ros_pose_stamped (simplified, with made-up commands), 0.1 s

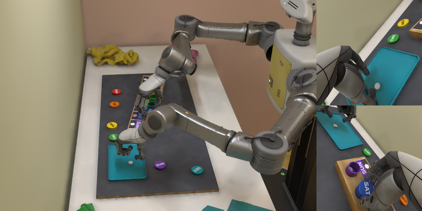R 662 73 72, 1 -2 -100, 92 40 0, 36, tips 14 24 134, 26 76 135, 7 76 135, -11 45 65. L 748 334 51, 5 -2 -100, -91 42 -6, 20, tips 16 -25 122, 17 -76 124, 7 -47 80, -11 -43 71. Base. Camera 748 1506 1015, -7 -84 -54, -100 8 0
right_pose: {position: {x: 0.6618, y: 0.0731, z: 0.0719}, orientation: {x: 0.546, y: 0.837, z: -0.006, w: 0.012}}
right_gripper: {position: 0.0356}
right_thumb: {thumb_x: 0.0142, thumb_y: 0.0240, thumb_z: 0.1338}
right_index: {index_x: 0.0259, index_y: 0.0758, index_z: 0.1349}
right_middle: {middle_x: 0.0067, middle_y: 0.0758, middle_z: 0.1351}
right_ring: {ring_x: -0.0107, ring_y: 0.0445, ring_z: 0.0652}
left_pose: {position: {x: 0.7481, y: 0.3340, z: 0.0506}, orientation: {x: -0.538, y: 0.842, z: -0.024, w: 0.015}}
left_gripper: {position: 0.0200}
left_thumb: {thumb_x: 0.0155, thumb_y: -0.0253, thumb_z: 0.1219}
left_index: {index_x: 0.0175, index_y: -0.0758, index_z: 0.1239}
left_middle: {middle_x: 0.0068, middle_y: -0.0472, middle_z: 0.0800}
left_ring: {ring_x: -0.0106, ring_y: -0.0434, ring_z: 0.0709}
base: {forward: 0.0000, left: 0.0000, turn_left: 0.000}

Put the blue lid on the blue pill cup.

right_pose: {position: {x: 0.6622, y: 0.0729, z: 0.0715}, orientation: {x: 0.546, y: 0.838, z: -0.006, w: 0.011}}
right_gripper: {position: 0.0323}
right_thumb: {thumb_x: 0.0142, thumb_y: 0.0250, thumb_z: 0.1338}
right_index: {index_x: 0.0255, index_y: 0.0742, index_z: 0.1349}
right_middle: {middle_x: 0.0067, middle_y: 0.0748, middle_z: 0.1351}
right_ring: {ring_x: -0.0107, ring_y: 0.0440, ring_z: 0.0656}
left_pose: {position: {x: 0.7480, y: 0.3334, z: 0.0354}, orientation: {x: -0.538, y: 0.842, z: -0.024, w: 0.016}}
left_gripper: {position: 0.0148}
left_thumb: {thumb_x: 0.0160, thumb_y: -0.0293, thumb_z: 0.1220}
left_index: {index_x: 0.0180, index_y: -0.0708, index_z: 0.1234}
left_middle: {middle_x: 0.0068, middle_y: -0.0473, middle_z: 0.0798}
left_ring: {ring_x: -0.0106, ring_y: -0.0435, ring_z: 0.0706}
base: {forward: -0.0001, left: 0.0000, turn_left: 0.000}
